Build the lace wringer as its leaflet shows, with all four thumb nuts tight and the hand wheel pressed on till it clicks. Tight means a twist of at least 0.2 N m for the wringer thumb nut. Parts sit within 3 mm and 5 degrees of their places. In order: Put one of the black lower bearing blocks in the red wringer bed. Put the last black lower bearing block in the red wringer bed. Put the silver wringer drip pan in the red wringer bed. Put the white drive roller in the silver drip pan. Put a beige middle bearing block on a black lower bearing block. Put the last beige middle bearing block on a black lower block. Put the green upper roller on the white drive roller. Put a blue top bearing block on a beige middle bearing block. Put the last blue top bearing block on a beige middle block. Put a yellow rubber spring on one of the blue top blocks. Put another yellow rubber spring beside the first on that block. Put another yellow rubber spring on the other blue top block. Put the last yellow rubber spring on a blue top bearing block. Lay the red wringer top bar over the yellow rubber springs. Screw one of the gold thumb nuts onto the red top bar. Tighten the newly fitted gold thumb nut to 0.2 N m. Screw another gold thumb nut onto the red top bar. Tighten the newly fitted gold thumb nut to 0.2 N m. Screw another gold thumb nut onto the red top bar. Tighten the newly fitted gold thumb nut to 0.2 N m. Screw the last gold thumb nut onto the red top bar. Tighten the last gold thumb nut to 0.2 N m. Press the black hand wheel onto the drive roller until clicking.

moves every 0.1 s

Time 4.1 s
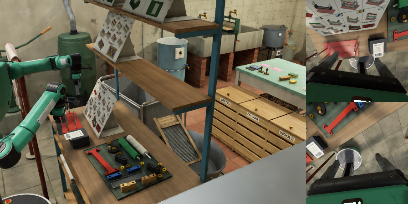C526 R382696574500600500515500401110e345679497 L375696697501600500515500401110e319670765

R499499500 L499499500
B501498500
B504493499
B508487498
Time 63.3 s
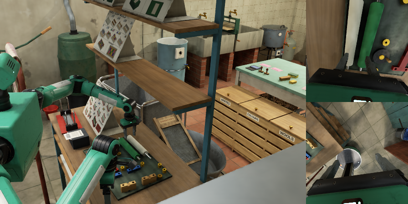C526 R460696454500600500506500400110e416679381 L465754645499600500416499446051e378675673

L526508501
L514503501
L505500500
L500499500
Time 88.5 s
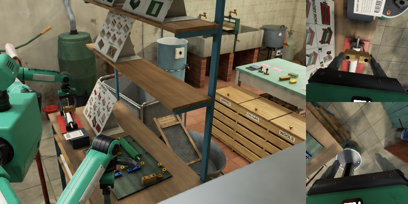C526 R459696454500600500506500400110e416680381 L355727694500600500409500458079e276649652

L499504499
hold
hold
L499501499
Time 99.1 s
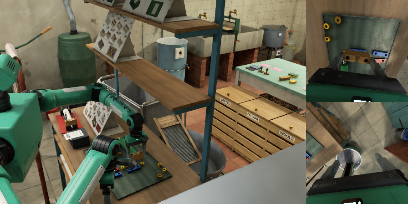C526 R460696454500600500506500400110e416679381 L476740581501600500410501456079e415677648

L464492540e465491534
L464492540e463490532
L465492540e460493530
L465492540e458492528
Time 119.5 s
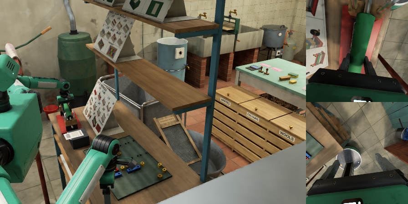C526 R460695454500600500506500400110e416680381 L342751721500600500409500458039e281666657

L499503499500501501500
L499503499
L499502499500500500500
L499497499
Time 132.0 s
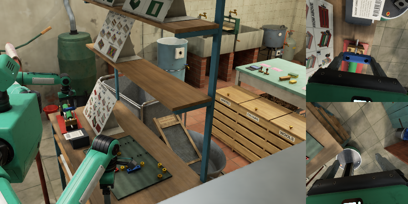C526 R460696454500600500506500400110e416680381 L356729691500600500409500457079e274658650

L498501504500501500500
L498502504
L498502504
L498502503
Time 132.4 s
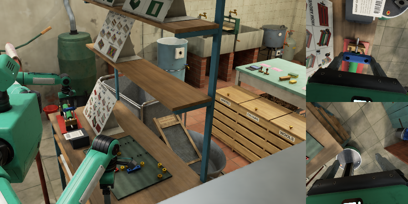C526 R460696454500600500506500400110e416680381 L355730693500600499409500458079e274658651

L499503501
L499504500
L499504500
L499504499
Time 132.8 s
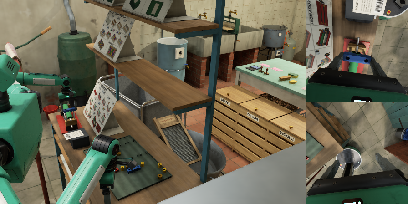C526 R460696454500600500506500400110e416680381 L355732694500600499409500458079e275658652

L499504499
L499504499
L499503499
hold
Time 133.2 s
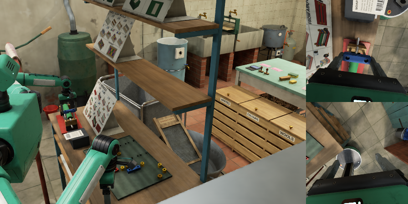C526 R459696454500600500506500400110e416680381 L355734693500600499409500458079e275658652

hold
L500511499e503506503
L500524498e504508504
L499527499e504507504
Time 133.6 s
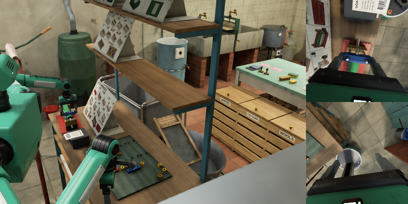C526 R459696454500600500506500400110e416680381 L355740693500600500409500458079e276660653

L499524499e504507504
L499517499
L499510498
L499504498
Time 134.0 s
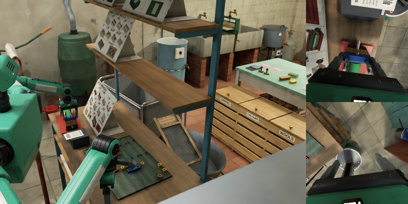C526 R460695454500600500506500400110e417680381 L355748693500600500409500458079e277662654

hold
hold
L499499499500500500500
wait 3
L499499499500500500514
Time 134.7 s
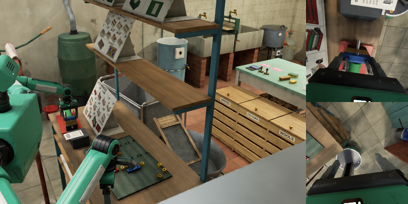C526 R459696454500600500506500400110e416680381 L355748693500600500409500458079e277662654

L499499499500500500512
hold
hold
L499498499
L499489499
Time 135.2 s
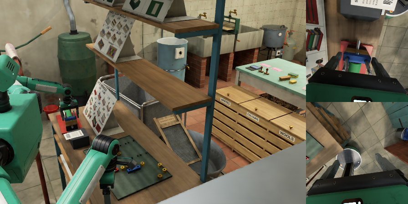C526 R460696454500600500506500400110e417680381 L355748693500600500409499458091e277662654

L499477499500500499500
L500464499e494493494
Re500497499 L501454498e493492495
L510459488e501493500
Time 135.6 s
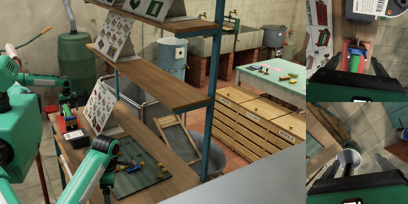C526 R459695454500600500506500400110e417680381 L356734693500600500409500458091e275659652

L522473477500500500495e508495507
L531489469e515499513
L535500465500499500500e521501517
L537505464e525503520
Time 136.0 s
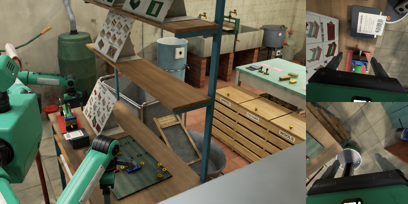C526 R460696454500600500506500400110e416680381 L371728679500600500410500457086e280658656

L536506464500499500500e530503522
L536507464e534503523
L535509464e535505522
L535509464499499500500e539507522
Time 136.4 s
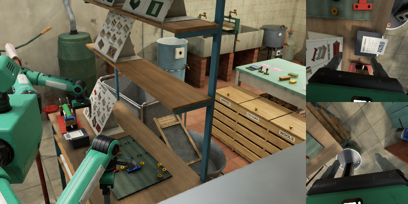C526 R459696454500600500506500400110e416680381 L387732663500600500410500456086e294659666

L536508464
L536509465
L535510464500499500500
L536509464
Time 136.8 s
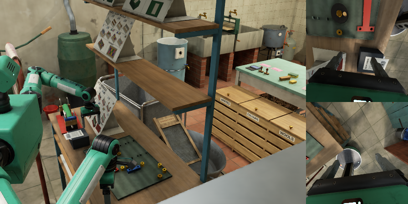C526 R460696454500600500506500400110e417680381 L402736650499600500411499455086e315661675

L536509464
L535509464500499499500
L535509465
L536509465e561507501
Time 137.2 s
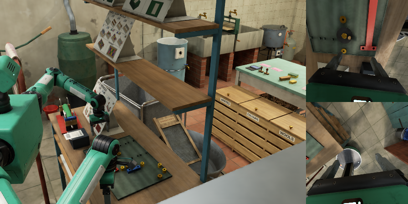C526 R460696454500600500506500400110e416680381 L419740634500600500411500454086e341665679

L536509464e562506497
L536509464500499500500e561506493
L536509465e559507489
L536509465e556507486
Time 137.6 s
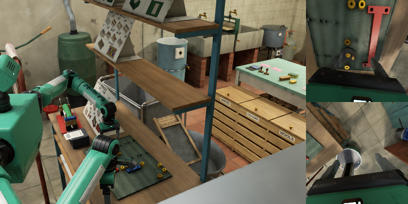C526 R460696454500600500506500400110e416679381 L438745617499600500412499453086e367667677

L535509464500499499500
L536509464
L536509465
L535509465
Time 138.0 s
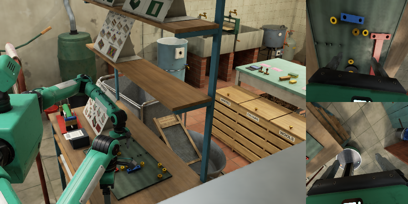C526 R460696454500600500506500400110e416679381 L455750601500600500412500452086e390671668

L535509465500499499500
L534509466e542506470
L532508468
L526506474
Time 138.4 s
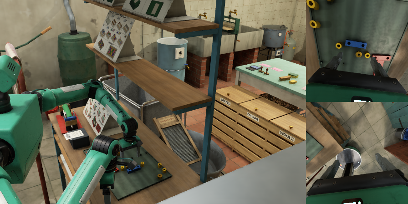C526 R460696454500600500506500400110e416680381 L470754586500600500413500452086e409675655

L518504482
L509502491
hold
L499499501500499500500
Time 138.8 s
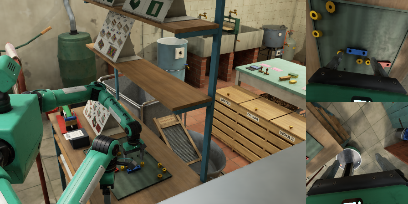C526 R459696454500600500506500400110e416680381 L474755583500600500413500451086e414676650

hold
L499500500
L498509501
L497519503
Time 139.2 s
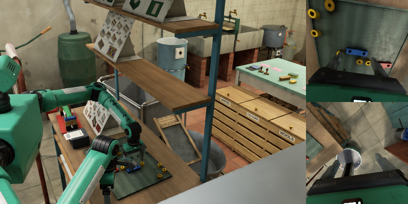C526 R460696454500600500506500400110e416680381 L473758583500600500413500451086e414677650

L497525503
L498527501
L499521500
L499514500
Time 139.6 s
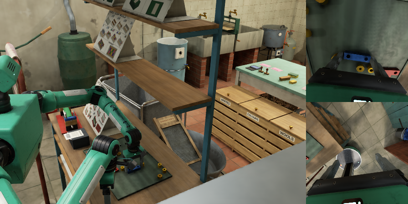C526 R460696454500600500506500400110e416680381 L473768584500600500413500451086e414683648

L499507499
hold
L499499500
L499499501500500499460
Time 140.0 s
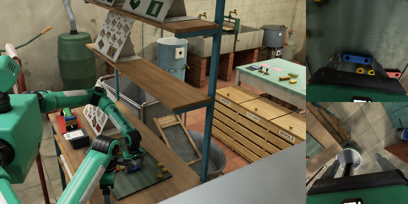C526 R460696454500600500506500400110e416680381 L473770583500600500413500451082e414684648

L499499501500500500460e501498499
L499499500500500500490e502498498
L499499500500500500490e502499498
L498499500500500500490
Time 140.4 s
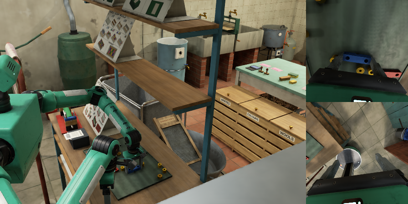C526 R460696454500600500506500400110e416679381 L473770584500600500413500451079e414683648

L499499500
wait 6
L499499501
hold
hold
L499490500
L499478501
